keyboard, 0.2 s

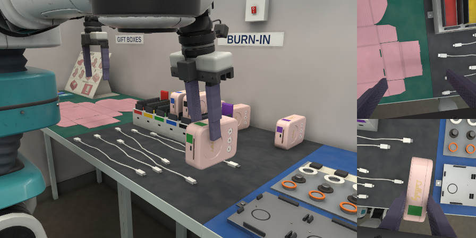R 59 190 565, 12 99 11, 65 1 -76, 41. L -327 141 1122, 0 100 0, 70 0 -71, 128. Base. Camera 349, 0 28 96, 100 0 0

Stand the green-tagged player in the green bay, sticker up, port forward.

R> a4 r39 w18 x10
